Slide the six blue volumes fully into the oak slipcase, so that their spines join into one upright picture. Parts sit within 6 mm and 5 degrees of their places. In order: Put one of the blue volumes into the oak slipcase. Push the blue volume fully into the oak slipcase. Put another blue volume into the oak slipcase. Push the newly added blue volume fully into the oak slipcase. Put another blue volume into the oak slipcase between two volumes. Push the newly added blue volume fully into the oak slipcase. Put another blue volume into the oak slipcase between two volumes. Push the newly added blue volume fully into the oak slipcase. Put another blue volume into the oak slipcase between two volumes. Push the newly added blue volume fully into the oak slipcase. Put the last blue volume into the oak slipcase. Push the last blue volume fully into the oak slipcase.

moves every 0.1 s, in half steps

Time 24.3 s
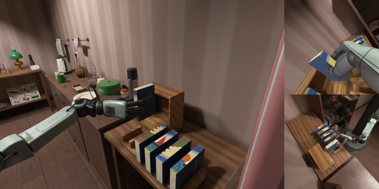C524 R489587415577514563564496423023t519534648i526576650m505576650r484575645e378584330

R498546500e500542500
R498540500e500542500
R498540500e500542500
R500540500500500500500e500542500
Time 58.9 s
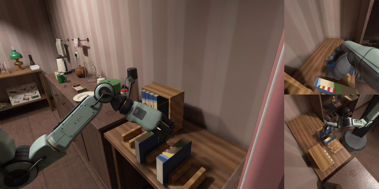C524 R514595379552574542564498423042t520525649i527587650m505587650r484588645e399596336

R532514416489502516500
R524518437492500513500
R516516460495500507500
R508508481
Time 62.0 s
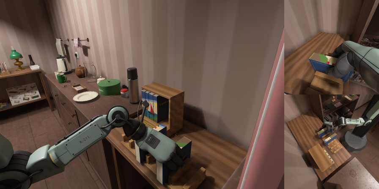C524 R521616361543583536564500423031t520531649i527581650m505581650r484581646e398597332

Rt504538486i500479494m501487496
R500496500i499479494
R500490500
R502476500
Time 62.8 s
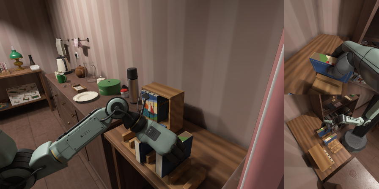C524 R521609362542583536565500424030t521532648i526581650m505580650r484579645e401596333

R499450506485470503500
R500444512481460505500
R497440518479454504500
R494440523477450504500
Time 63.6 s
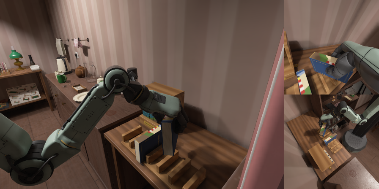C524 R518585370517595526598487484030t521532648i526581650m505580650r484579645e415591335

R487456534481450494500
R485462536481450492500
R483468537481450492500
R479474537483450491500
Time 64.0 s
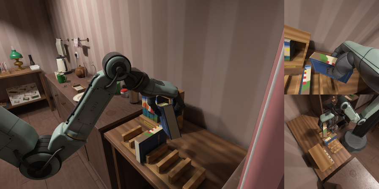C524 R514577378514598517595482524030t521532648i526581650m505580650r484579645e421587337

R479478537484448487500
R477482538485450485500
R474486540486450485500
R472492540487450483500
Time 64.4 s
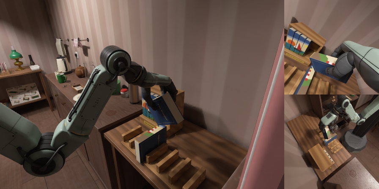C524 R510573386520597511576478561029t521532648i526581650m505580650r484579645e422586338

R473498538487450481500t500537486i501478493
R471502537490452480500
R469504535490452478500
R469508533490452476500
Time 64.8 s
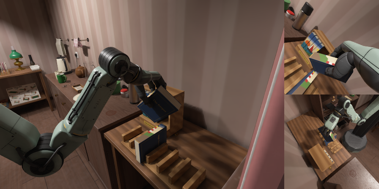C524 R504574394531594511544475586030t521532649i528580650m505580650r484579645e420587339

R471514533490454476500
R474522530491454474500
R475528526493454472500
R476536520493456470500
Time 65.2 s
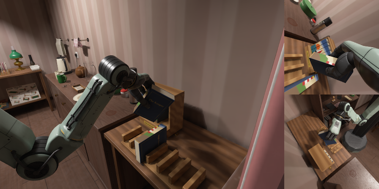C524 R499579402545588518506477597030t521532649i528580650m506580650r484580645e415590338

R481540517494458468500
R485546514494458464500
R488552512494460464500
R490558510494460464500
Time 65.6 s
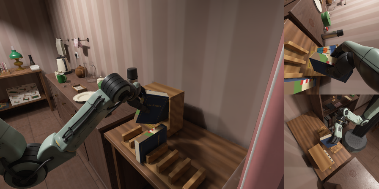C524 R496589406558575531470484594030t521532649i528580650m506580650r484580645e408594334

R492558509497460463500
R497556507497464463500
R499554508498468465500
R499542506499474473500
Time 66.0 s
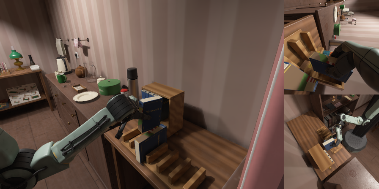C524 R495601408566559547443498582030t521532649i528580650m506580650r484580645e402596332

R502526502499482482500t499537486i499479493m500487495r500495499
R500512500
R498502500
hold
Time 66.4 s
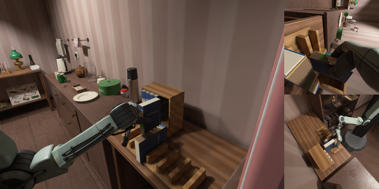C524 R496605409566553552436503577030t521532648i528580650m505580650r484580646e402596331

R498498500500500498500
R500498500
hold
hold
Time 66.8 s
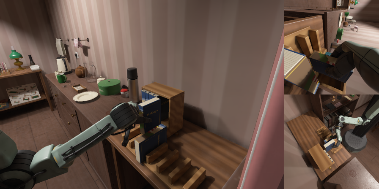C524 R496605409567553552436504577030t521532648i528580650m505580650r484580646e402596331

hold
hold
R498496500
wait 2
R498498498
hold
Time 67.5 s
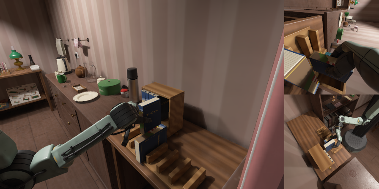C524 R495605409567553552436504577030t521532648i528580650m505580650r484579646e402596331

R504498503500498500500t498537486r501494498
R513498508500496502500
R520500514500496502500
R521500516500498502500
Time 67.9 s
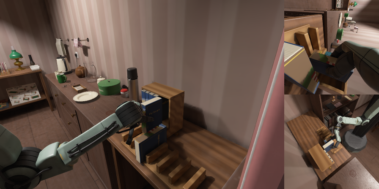C524 R498605411564555554435503576030t521532648i528580650m505580650r484579646e406595332

R519498516
R519496518
R521498520500498498500
R524498523
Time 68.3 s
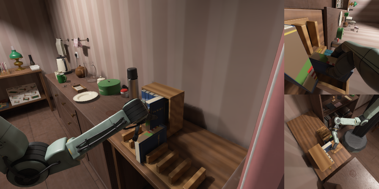C524 R503605416564555554434503575030t521532648i528580650m505580650r484579646e411592335

R524500525502498498500
R520500526503498496500
R513500519
R502498509
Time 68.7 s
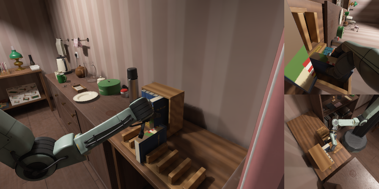C524 R508606421564554555433504575029t521532648i528580650m505580650r484579645e415590338

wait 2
R498500502t498529490i499484495m501490496r500496499
Rt499510498i500495499m500497499r500499500
Rt500499500i500501500m500501500r500501500
hold
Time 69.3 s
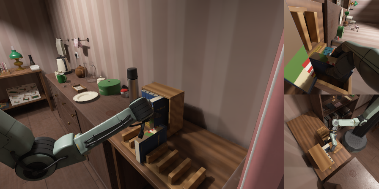C524 R507606421565553555434504575031t521530649i527581650m505580650r484580646e415590338

Ri500501500m500501500r500501500
Rt499500500i500501500m500501500r500502500
Rt499499500i500503500m500503500r500504500
Rt499496500i500505500m500505500r500506500
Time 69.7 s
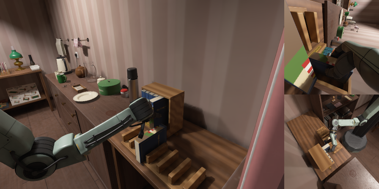C524 R507606421564553555433504574037t521527649i528584650m505583650r484583646e415590338

Rt498497500i500504500
Ri500501500
R498500498t499500500
R486500487t500501500
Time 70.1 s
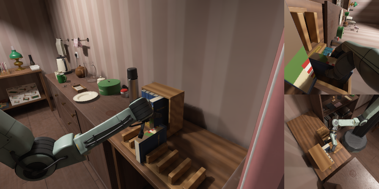C524 R507606421564553555433504574042t520525649i528586650m505586650r484587646e415590338

R470500474
R459500468
R458500466
R468500465
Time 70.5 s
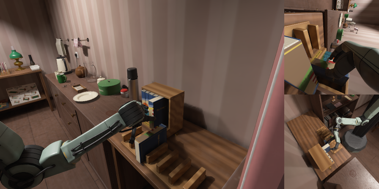C524 R498606413564553555433504574041t520526649i528586650m505586650r484587646e407594334

R482500466
R505500462
R523500462
R529500475
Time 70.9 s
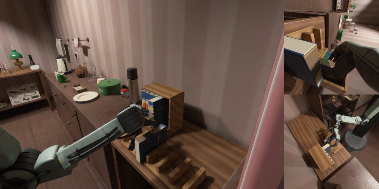C524 R500606405564553555433503574041t520526649i528586650m505586650r484587646e406595331

R527500495
R526500511
R527500519
R528500524
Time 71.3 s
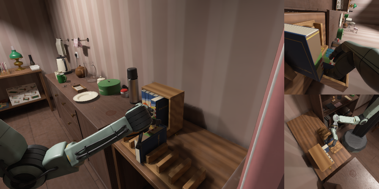C524 R506606408564553555433503574041t520526649i528586650m505586650r484586645e412593332

R528500524
R526500523
R524500523
R520498524
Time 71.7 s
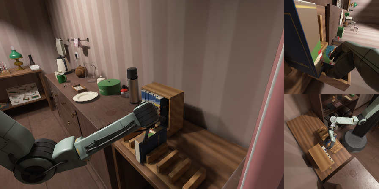C524 R512606413564553555433504574041t520526649i528586650m505586650r484586645e417590335

R516500521r499501500
R510500512
hold
R496500497500500500500
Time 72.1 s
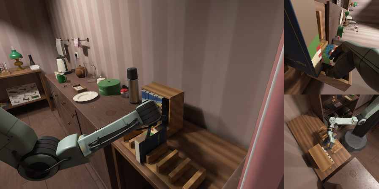C524 R513606415564553555433504574041t520526649i528586650m505586650r484586645e419588336

R491500494
R486500489
R486500487
R491498492
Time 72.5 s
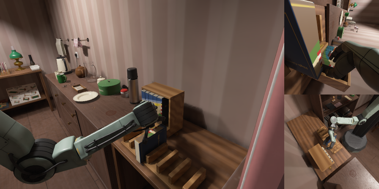C524 R510606413564553555433504574041t520526649i528586650m505586650r483587645e417590335

hold
hold
hold
hold
R498496500
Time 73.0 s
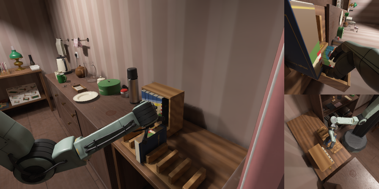C524 R510606413564553555433504574041t520526649i528586650m505586650r483587645e417590335

R500482500e500484500
R500466500e500466500
R500454500e500456500
R498452500e500458500
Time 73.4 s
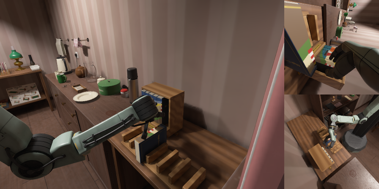C524 R510599413564553555433503574041t520526649i528586650m505586650r483587645e417584335

R500456500e500460500
R500468500e498462500
R500484500e498474500
R500496500
